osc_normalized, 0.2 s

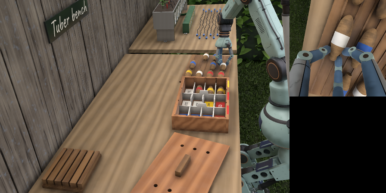R 298 -304 33, -2 24 -97, 100 -1 -3, 22, tips 0 -26 149, 15 10 147, -11 8 148. Base. Camera -30 1434 846, 38 -77 -50, -91 -40 -9

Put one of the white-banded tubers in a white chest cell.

[0.002, 0.012, 0.076, 0.000, 0.000, 0.000, 0.90, 0.000, 0.000, 0.000, 0.000, 0.000, 0.000, 0.000, 0.000, 0.000, 0.000, 0.000, 0.000]
